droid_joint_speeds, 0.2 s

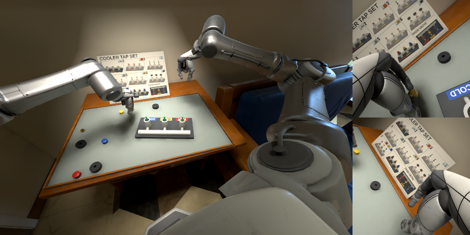R joints 52 84 -31 121 79 -74 37, 609 -363 225, 0 0 -100, 97 26 0, 16, tips 15 28 134, 17 74 136, 7 47 80, -11 43 71. L joints 86 34 -70 90 -122 69 -122, 651 -69 105, 5 -2 -100, -93 36 -6, 6, tips 17 -34 123, 18 -65 124, 7 -47 75, -11 -44 66. Torso joints 625. Base. Camera 127 -42 507, 62 -35 -70, -49 -87 0

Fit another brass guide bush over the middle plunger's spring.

[0.00, 0.00, 0.00, 0.00, 0.00, 0.00, 0.00, 0.85, 0.000, 0.000, 0.000, 0.000, 0.000, 0.000, 0.000, 0.000, 0.000, 0.000, 0.000, 0.000, 0.19, -0.25, 0.00, 0.25, -0.06, 0.27, 0.39, 1.00, 0.000, 0.000, 0.000, 0.000, 0.000, 0.000, 0.000, 0.000, 0.000, 0.000, 0.000, 0.000, 0.000, 0.000, 0.000, 0.00]
